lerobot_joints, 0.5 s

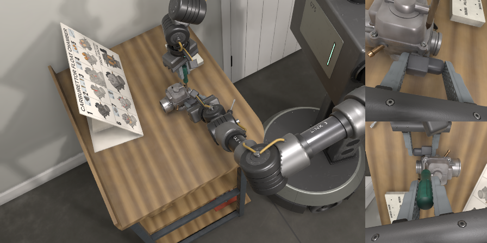R joints 126 7 -127 96 -55 33 -122, 538 -101 998, 0 0 -100, 88 47 0, 18. L joints 85 17 -119 100 -6 -10 -94, 523 -86 834, 20 -79 -58, -97 -24 0, 50. Torso joints 672. Base. Camera 623 654 1989, -3 -50 -86, -96 26 -12
{"right_j1.pos": 126.4, "right_j2.pos": 7.1, "right_j3.pos": -127.3, "right_j4.pos": 95.5, "right_j5.pos": -54.8, "right_j6.pos": 32.9, "right_j7.pos": -121.5, "right_grip.pos": 16, "left_j1.pos": 85.3, "left_j2.pos": 16.6, "left_j3.pos": -118.5, "left_j4.pos": 99.5, "left_j5.pos": -5.5, "left_j6.pos": -9.8, "left_j7.pos": -94.3, "left_grip.pos": 46, "t1.pos": 672.5, "forward.pos": 0.0, "left.pos": 0.0, "turn_left.pos": 0.0}

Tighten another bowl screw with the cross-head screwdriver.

{"right_j1.pos": 125.5, "right_j2.pos": 6.8, "right_j3.pos": -128.6, "right_j4.pos": 96.1, "right_j5.pos": -52.8, "right_j6.pos": 31.6, "right_j7.pos": -128.8, "right_grip.pos": 7, "left_j1.pos": 85.3, "left_j2.pos": 16.6, "left_j3.pos": -118.6, "left_j4.pos": 99.5, "left_j5.pos": -5.4, "left_j6.pos": -9.9, "left_j7.pos": -94.5, "left_grip.pos": 37, "t1.pos": 672.5, "forward.pos": 0.0, "left.pos": 0.0, "turn_left.pos": 0.0}
